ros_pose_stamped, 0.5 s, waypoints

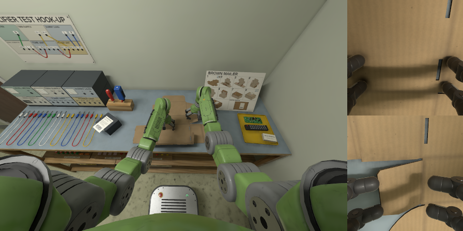R 613 -142 41, 0 10 -99, -4 99 10, 51, tips 18 -35 131, 18 32 130, -18 32 130, -18 -34 131. L 540 68 17, 1 0 -100, -3 100 0, 98, tips 19 58 146, 18 -56 147, -18 -58 146, -18 58 147. Base. Camera 100 -2 778, 58 1 -81, 2 -100 0
right_pose: {position: {x: 0.6133, y: -0.1421, z: 0.0411}, orientation: {x: -0.019, y: 0.998, z: 0.052, w: 0.003}}
right_gripper: {position: 0.0509}
right_thumb: {thumb_x: 0.0184, thumb_y: -0.0349, thumb_z: 0.1315}
right_index: {index_x: 0.0184, index_y: 0.0320, index_z: 0.1304}
right_middle: {middle_x: -0.0184, middle_y: 0.0320, middle_z: 0.1304}
right_ring: {ring_x: -0.0184, ring_y: -0.0340, ring_z: 0.1311}
left_pose: {position: {x: 0.5398, y: 0.0682, z: 0.0171}, orientation: {x: -0.017, y: 1.000, z: -0.001, w: 0.003}}
left_gripper: {position: 0.0984}
left_thumb: {thumb_x: 0.0187, thumb_y: 0.0580, thumb_z: 0.1462}
left_index: {index_x: 0.0184, index_y: -0.0564, index_z: 0.1467}
left_middle: {middle_x: -0.0184, middle_y: -0.0576, middle_z: 0.1461}
left_ring: {ring_x: -0.0184, ring_y: 0.0576, ring_z: 0.1468}
base: {forward: 0.0000, left: 0.0000, turn_left: 0.000}

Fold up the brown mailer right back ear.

right_pose: {position: {x: 0.6141, y: -0.1246, z: 0.0667}, orientation: {x: -0.018, y: 0.996, z: 0.083, w: -0.002}}
right_gripper: {position: 0.0445}
right_thumb: {thumb_x: 0.0184, thumb_y: -0.0280, thumb_z: 0.1294}
right_index: {index_x: 0.0184, index_y: 0.0321, index_z: 0.1310}
right_middle: {middle_x: -0.0184, middle_y: 0.0321, middle_z: 0.1310}
right_ring: {ring_x: -0.0184, ring_y: -0.0297, ring_z: 0.1297}
left_pose: {position: {x: 0.5382, y: 0.0716, z: 0.0024}, orientation: {x: -0.018, y: 1.000, z: 0.001, w: -0.001}}
left_gripper: {position: 0.0841}
left_thumb: {thumb_x: 0.0184, thumb_y: 0.0578, thumb_z: 0.1464}
left_index: {index_x: 0.0184, index_y: -0.0524, index_z: 0.1487}
left_middle: {middle_x: -0.0184, middle_y: -0.0577, middle_z: 0.1460}
left_ring: {ring_x: -0.0184, ring_y: 0.0503, ring_z: 0.1487}
base: {forward: 0.0001, left: 0.0000, turn_left: 0.000}
